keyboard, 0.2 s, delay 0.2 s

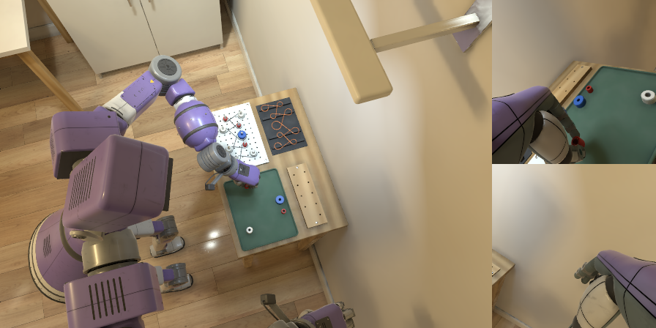R 157 896 -39, 0 100 0, 96 0 27, 96, tips 15 -12 123, 21 106 124, 4 106 125, -13 107 122. L 5 1229 352, 0 100 0, -99 0 13, 4, tips 15 -32 124, 16 -58 125, 6 -44 65, -10 -41 57. Base. Camera 1298, 0 94 33, 100 0 0

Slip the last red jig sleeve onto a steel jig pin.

L> a11 w38 q8 x4 middle 0 -1 0
